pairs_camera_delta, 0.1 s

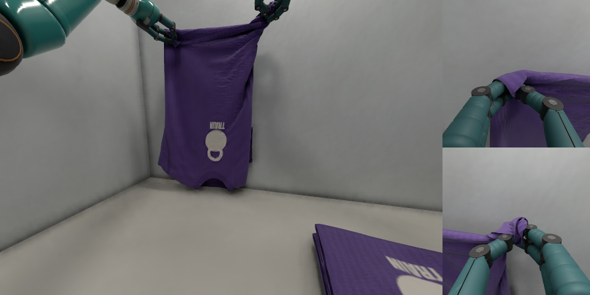R 141 -392 431, 12 -13 98, 99 2 -12, 0, tips 0 -3 145, 12 4 147, -12 2 147. L -174 -395 525, 43 -9 90, 90 6 -43, 0, tips 0 5 146, 12 -4 148, -12 -6 147. Base. Head 5 10. Camera 292, 0 -98 -17

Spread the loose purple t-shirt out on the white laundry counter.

R: position x=-4 y=+14 z=-14 rotation rx=-1.7 ry=-0.1 rz=+0.5 thumb thumb_x=+0 thumb_y=+31 thumb_z=-22 index index_x=+0 index_y=-27 index_z=-16 middle middle_x=+0 middle_y=-25 middle_z=-16 | L: position x=-5 y=+14 z=-13 rotation rx=-1.5 ry=-0.2 rz=+0.8 thumb thumb_x=+0 thumb_y=-34 thumb_z=-24 index index_x=+0 index_y=+27 index_z=-17 middle middle_x=+0 middle_y=+27 middle_z=-16 | base forward=+0 left=+0 turn_left=+0.0 | head pan=+0.0 tilt=-0.1
